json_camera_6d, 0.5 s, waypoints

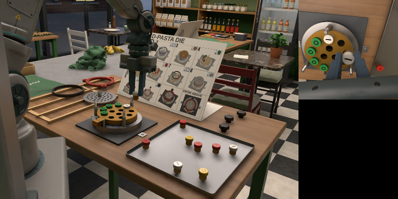R -42 -26 928, -7 96 28, 89 19 -42, 22. Base. Camera 437, 3 -93 -36
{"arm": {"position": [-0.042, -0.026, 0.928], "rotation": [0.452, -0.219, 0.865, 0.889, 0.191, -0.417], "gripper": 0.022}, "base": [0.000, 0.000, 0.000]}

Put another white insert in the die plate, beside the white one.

{"arm": {"position": [-0.095, -0.001, 0.954], "rotation": [0.295, -0.219, 0.930, 0.953, 0.138, -0.270], "gripper": 0.000}, "base": [0.000, 0.000, 0.000]}
